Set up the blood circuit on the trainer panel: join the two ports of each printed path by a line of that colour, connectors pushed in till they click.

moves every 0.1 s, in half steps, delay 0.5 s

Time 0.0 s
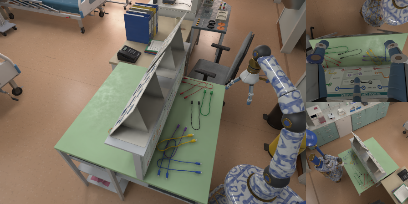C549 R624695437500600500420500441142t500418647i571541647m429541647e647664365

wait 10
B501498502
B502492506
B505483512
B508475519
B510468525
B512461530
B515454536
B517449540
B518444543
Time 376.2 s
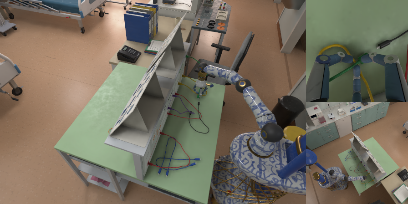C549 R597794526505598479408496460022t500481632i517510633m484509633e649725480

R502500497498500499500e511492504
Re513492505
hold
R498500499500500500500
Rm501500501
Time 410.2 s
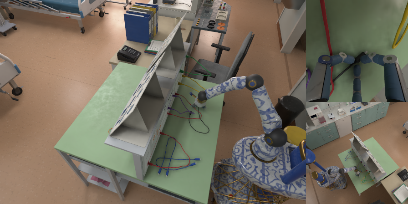C549 R592799501510589545594477524017t500485633i515509632m486508632e644691452

R500508500i498499501m499500500
R500502500500500500500t500503499i497499499m503499498
R501496498t500505497i495497497m506497496
R501488498i494497496
R501480498i496498498e512494500
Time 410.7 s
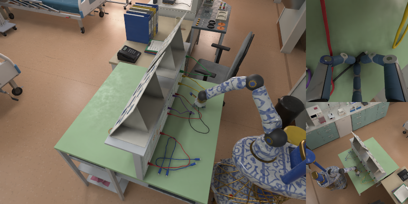C549 R592799501510589545594477524013t500486633i516509632m490506633e645691452

R501476498t500502499i500500501m502497499e514494504
R500476500e514494504
R500486500m501498499e508498502
R500496500m502498499
hold
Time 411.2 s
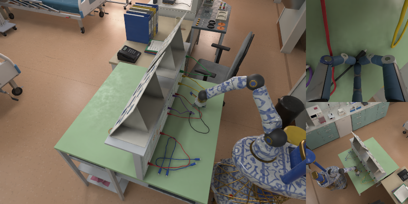C549 R592797501510589545594477524007t500488632i511506630m493506631e645691451

hold
Rt500502499i499500500
Rt500503499m503497498
R499500502i498499499m503497497
Rm504497497
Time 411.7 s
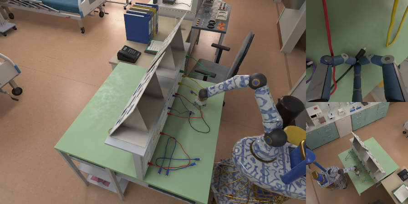C549 R592793501510589545594477524006t500489632i511507631m493505632e648689452

Rt500503498
hold
Rt500503498i499499500
hold
R502488497t500505497i496498498m506495495
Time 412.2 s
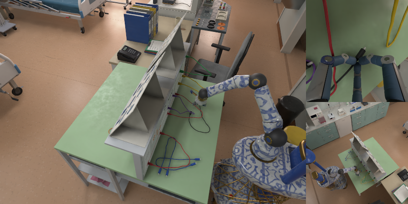C549 R592793501510589545594477524005t500489632i510506630m493505632e648690452

R504466493502498501500t500509495i493496495m511492491e523486497
R509448489497494501500t500509494i492495494e543482502
R517440487492492502500t500508495i495497496m510492492e557480502
R524442479483488501500t500509494i493496495m512491490e563476496
R532450470475486503500t500510493i491496494m513490489
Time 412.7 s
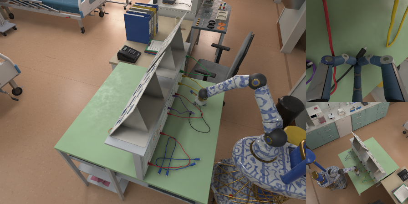C549 R592793501510589545594477524003t500490632i509505630m494505632e648690452

R537462466467484504500t500511492i489495492m515489487
R538472464466482503500t500513491i488494490m517488485
R540476461468480502500
R545476457472478500500t500513490i487494490m517488484
R542470453479478499500t500513490
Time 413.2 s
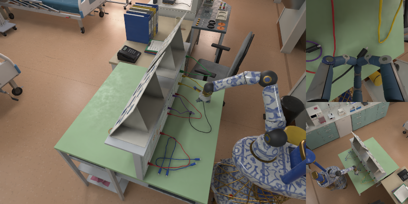C549 R596779496505593538592481534000t500492632i508503629m494506632e660684451

R536460452488476500500
R527452451496476500500e533466450
R519448453498476499500
R510444457498478499500
R504440463498478499500
